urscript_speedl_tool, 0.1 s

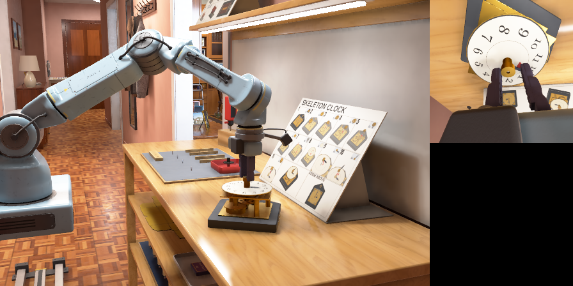R 84 275 1032, 1 100 0, -40 0 92, 26. Base. Camera 387, 0 19 98, 100 0 0

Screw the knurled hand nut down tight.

speedl(in_tool([-0.009, 0.005, -0.002, 0.02, -0.02, -0.71]), a=5)
rq_move(161)
set_base([0.000, 0.000, 0.00])
